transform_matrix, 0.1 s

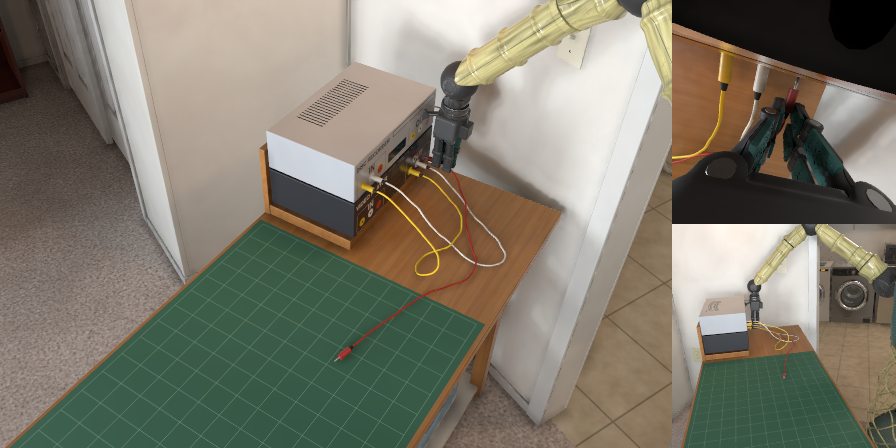R 557 -820 67, 5 -3 -100, -42 -91 0, 11. Camera 598 561 1105, 12 -73 -68, -99 -16 0
matrix: 0.907 -0.417 0.052 0.557 -0.416 -0.909 -0.027 -0.820 0.059 0.003 -0.998 0.067; gripper: 0.011

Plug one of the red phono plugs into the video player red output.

matrix: 0.905 -0.413 0.102 0.568 -0.410 -0.911 -0.050 -0.824 0.113 0.003 -0.994 0.069; gripper: 0.000
